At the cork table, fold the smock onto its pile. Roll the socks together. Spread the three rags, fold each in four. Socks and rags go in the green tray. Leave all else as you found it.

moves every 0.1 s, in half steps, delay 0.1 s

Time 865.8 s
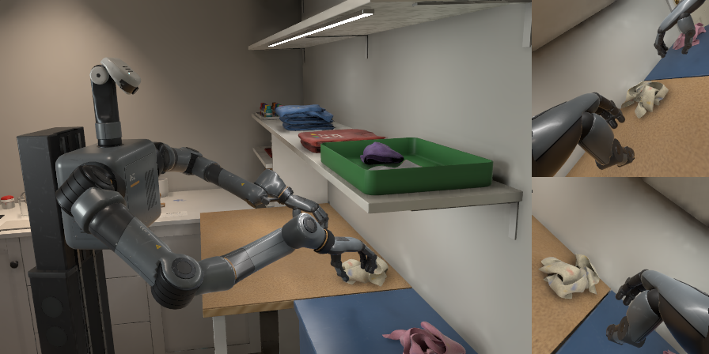C512 R553635554532594511589466530046t517516623i526578625m506578625r485578621e445605485 L532631628524597492408526531045t517484624i526422625m506422625r485422621e425580692

hold
hold
R498500496 L500500496 B500500501
R498500494 L502500494500502500500 B500500504
R499500490502502500500 L503500492 B500500508
R499498488 L503500490500502500500 B500500513
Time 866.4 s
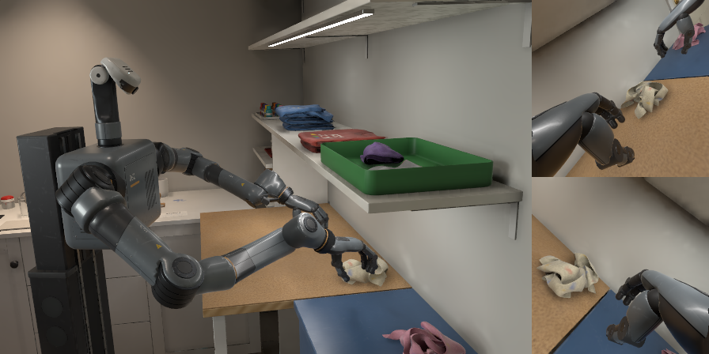C512 R553634554532594510589466530046t517516623i526578625m506578625r485578621e446605485 L532631627524597492408526531045t517484624i526422625m506422625r485422621e425580692

R499498486500502500500 L505500484500504500500 B500500516
R497500478498504500500e495498484 L507500480500504500500 B500500518
R496500468500506500500e491498479 L510500473500504500500 B500500520
R497500462500506500500e488500477 L514498467500506500500 B500500521
R497500458500508500500e486502477 L515498463500508500500 B500500521
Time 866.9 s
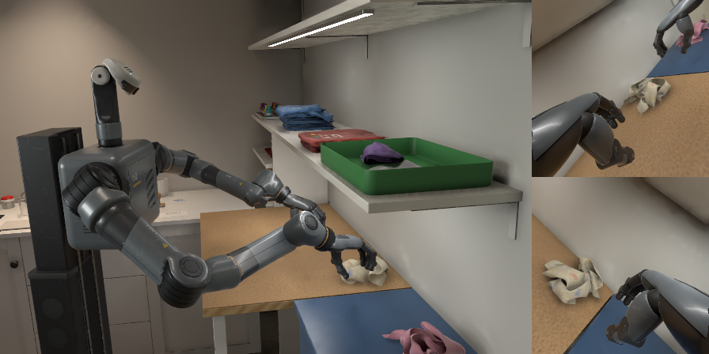C512 R554634558532594512588466532046t517516623i526578625m506578625r485578621e449605486 L530631632524597492407525528045t517484624i526422625m506422625r485422621e421583693

R497502458500508500500 L515500461500508500500 B500500520
R497500456500508500500 L515500461500508500500 B500500519
R497500456500506500500 L515500463500506500500 B500500516
R497500458500506500500 L514498465500506500500 B500500513
R496500464500506500500 L512500467500506500500 B500500510
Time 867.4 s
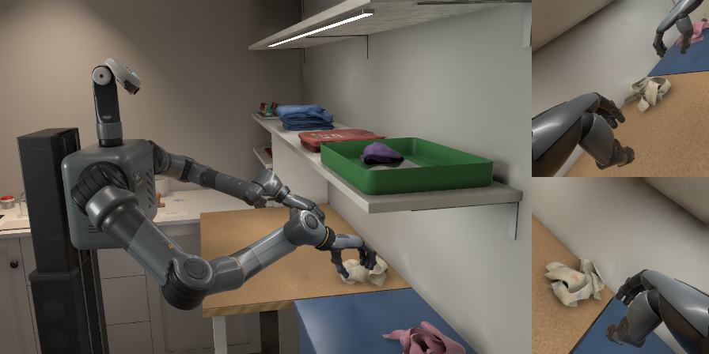C512 R554634560532594512588466533046t517516623i526578625m506578625r485578621e451606484 L529631633524597493407525528045t517484624i526422625m506422625r485422621e419587692

R498500470500506500500 L510500475500506500500 B500500506
R497500478500504500500 L509498481
R497500480500504500500 L507498482500502500500
R499500484 L505500486500502500500
L503500492
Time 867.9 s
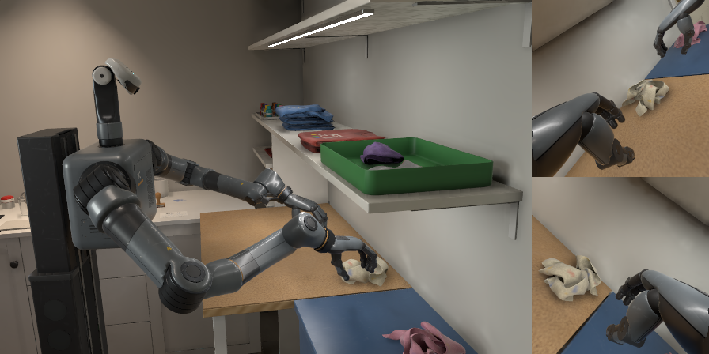C512 R553634555533594511589466530046t517516623i526578625m506578625r485578621e450606482 L531631629524597492408525530045t517484624i526422625m506422625r485422621e422590690

R500500498
hold
hold
R504502502500502502500t500501500i500499500m500499500r500499500
R510504507498504504500t500505500i500495500m500495500r500495500
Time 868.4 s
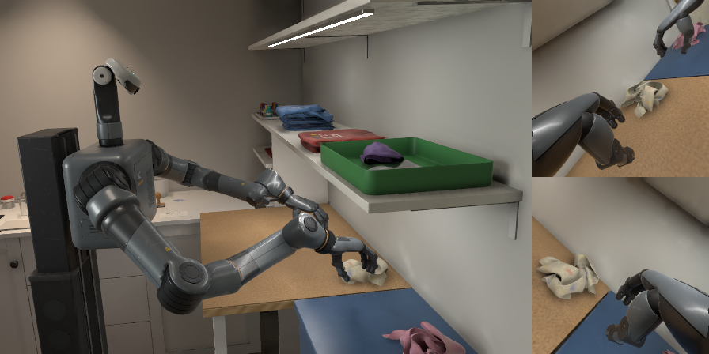C512 R553634554533594511589466530046t517516623i526578625m506578625r485578621e449606481 L531631628524597492408525531045t517484624i526422625m506422625r485422621e423591690

R515506511498506506500
R521508515497508508500t500505500i500495500m500495500r500495500
R525512520497510512500t500499500i500499500m500499500
R529514522497512514500t500506499i500497499m500498499
R528516524495512514500t500501500i500499500m500498500
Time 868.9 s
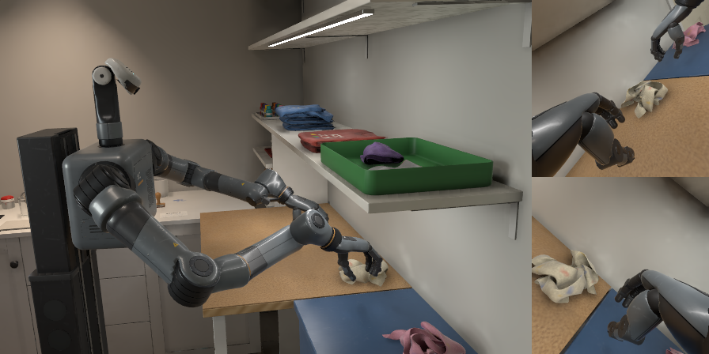C512 R558637557526596507593473524036t517521623i526572625m506573625r485572621e455605488 L531631628524597492408525531045t517484624i526422625m506422625r485422621e423591690

R528518524495510514500t500503500i500498500
R528518524497510512500t501508499i500495500m500497500
R526518524497512512500t500501500i500499500m500499500
R524520524497512514500t500498500i500502500m500501500
R524520524499510514500
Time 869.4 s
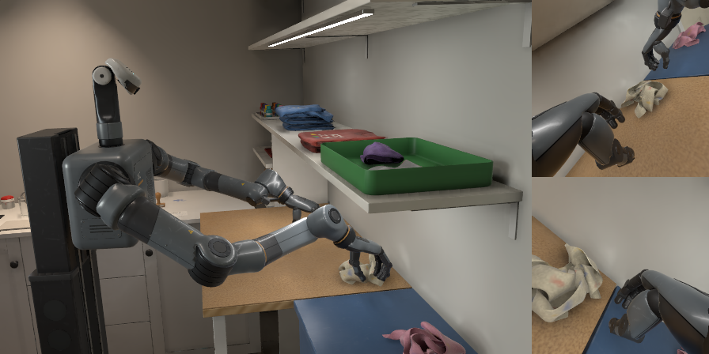C512 R566642563514599502598486515026t517527623i525568624m506570624r485572621e463601504 L531631628524597492408525531045t517484624i526422625m506422625r485422621e423591690

R521518521499508512500t500497501m500501500
R515514517499508508500
R509512513498506506500
R505508508500504504500
R504504502500502502500
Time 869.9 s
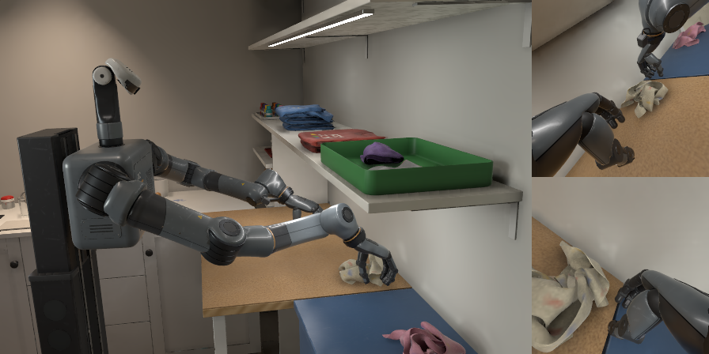C512 R570647568503600501600497507033t517522624i526571624m506571625r485572621e468595519 L532631628524597492408525531045t517484624i526422625m506422625r485422621e423591690

R502500500
hold
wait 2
R500500502
R500502506
R497504512500500502500
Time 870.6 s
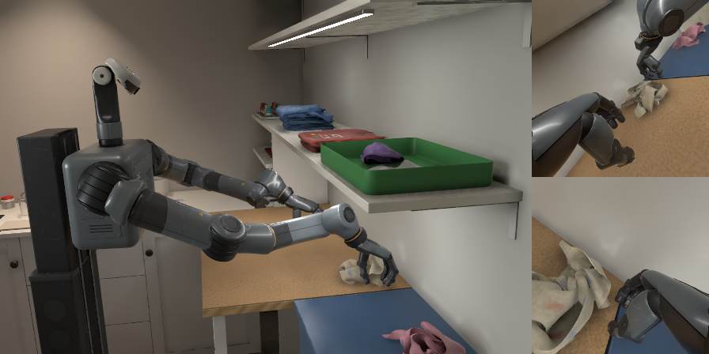C512 R571648569502600500600498506033t517522624i526571624m506571625r485572621e468595521 L531631628524597492408525531045t517484624i526422625m506422625r485422621e423591690

R497506514
R497506516500500502500
R497506514
R495506514
R495506514
